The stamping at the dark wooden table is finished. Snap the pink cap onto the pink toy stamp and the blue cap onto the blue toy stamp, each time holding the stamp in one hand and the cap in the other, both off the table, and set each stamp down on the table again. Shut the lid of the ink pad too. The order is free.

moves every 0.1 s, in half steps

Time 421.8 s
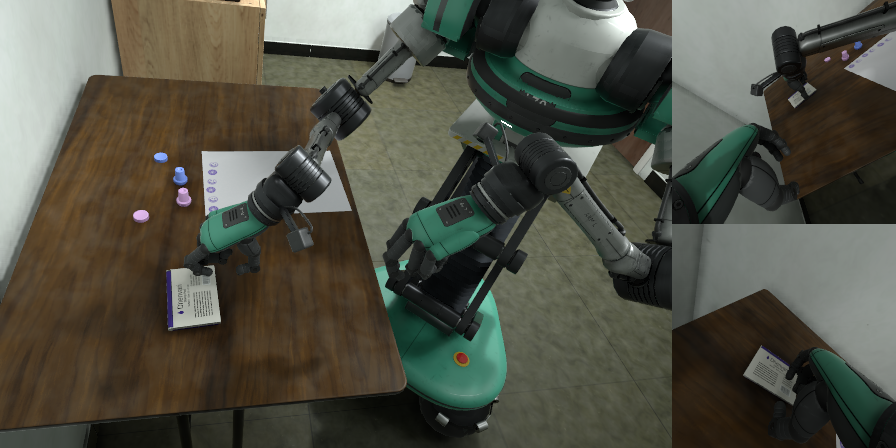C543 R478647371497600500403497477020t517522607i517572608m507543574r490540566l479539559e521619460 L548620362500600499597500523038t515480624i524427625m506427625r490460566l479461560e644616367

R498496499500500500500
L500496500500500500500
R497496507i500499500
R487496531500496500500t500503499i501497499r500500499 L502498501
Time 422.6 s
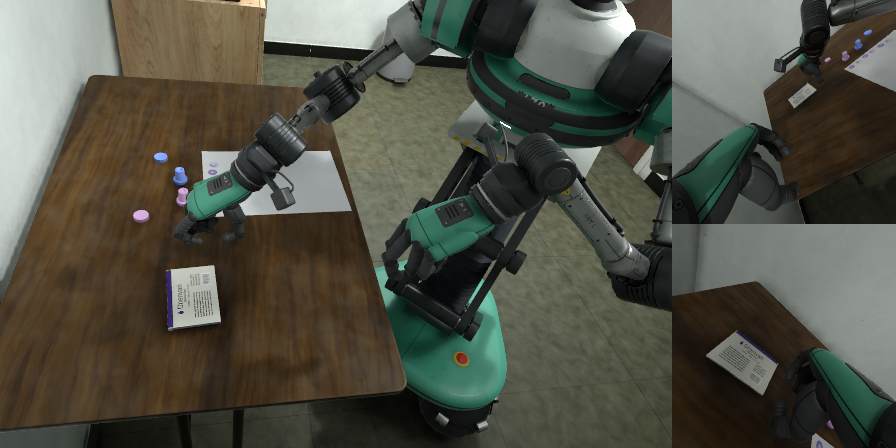C543 R469647389498600499405497468017t517525606i517569607m507543574r490540566l479539559e517620476 L548620362500600500597500523038t515480624i524427625m506427625r490460566l479461560e643616366

R455496594501488498500t500499500
R456496592502488496500t500499500
R456496592502488496500
R456496592501488498500
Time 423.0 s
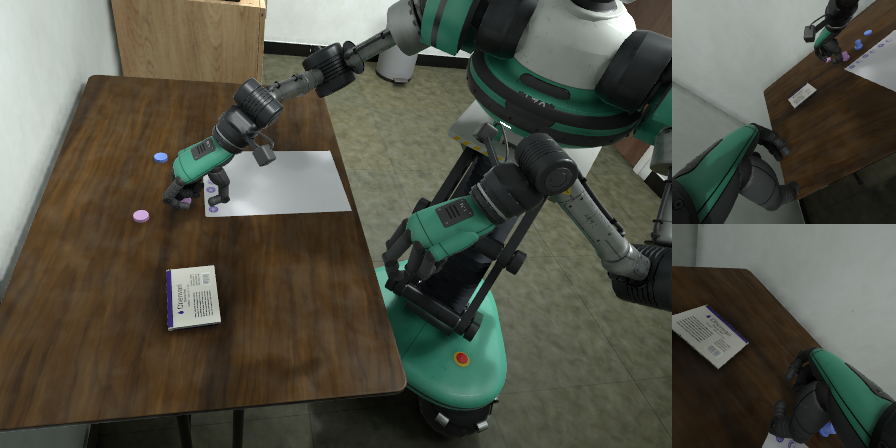C543 R460646409499600500408499460018t517524606i517570608m507543574r490540566l479539559e515617495 L548620361500600500597500523038t515480624i524427625m506427625r490460566l479461560e643616366

R458496588501488498500
R466496570501490498500
R476498551500494500500
R489500526500496500500
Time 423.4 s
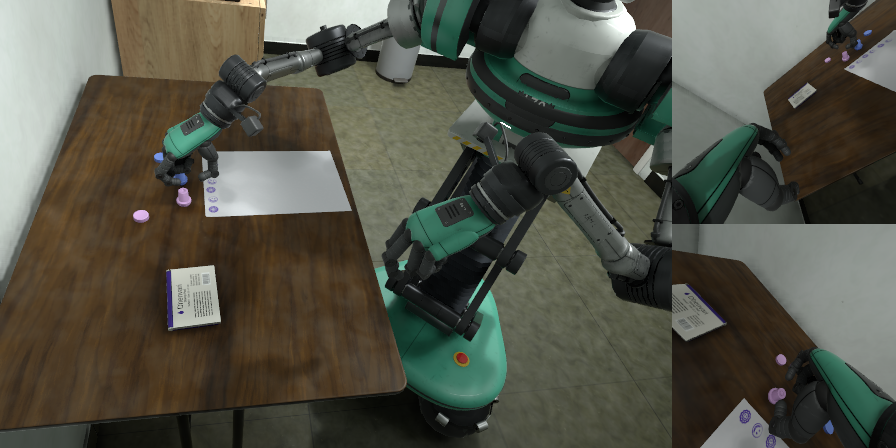C543 R454646422500600500411500454018t517524606i517570608m507543574r490540566l479539559e515611508 L548620362500600500597500523038t515480624i524427625m506427625r490460566l479461560e643616367

hold
hold
hold
hold
R485522504
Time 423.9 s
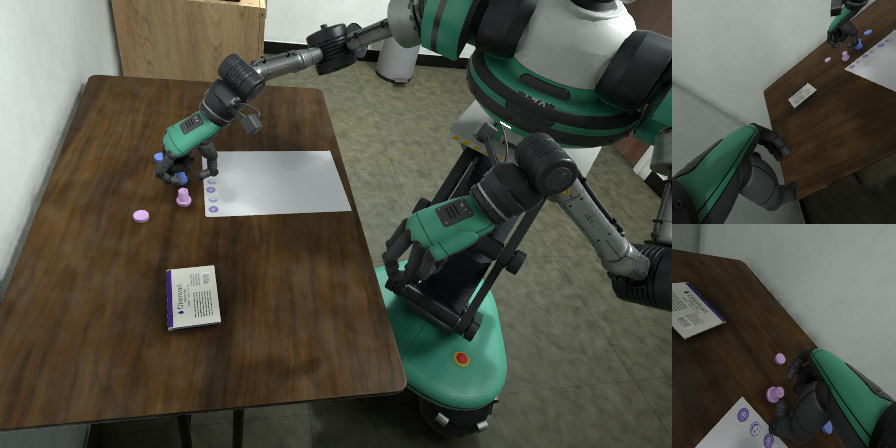C543 R453646422500600500411500454018t517524606i517570608m507543574r490540566l479539559e515611509 L548620362500600500597500523038t515480624i524427625m506427625r490460566l479461560e643616366

R473544508
R478552506e503506497
R492544503
R499524502
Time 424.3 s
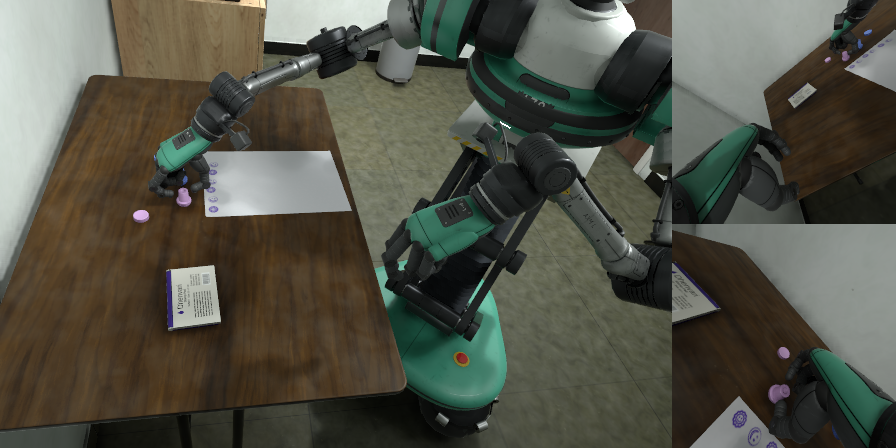C543 R450655423500600500411500454018t517524606i517570608m507543574r490540566l479539559e516612508 L548620362500600500597500523038t515480624i524427625m506427625r490460566l479461560e643616366

R502508501
R500500500
hold
Rt500502500i500497500
Rt500503499i500497499
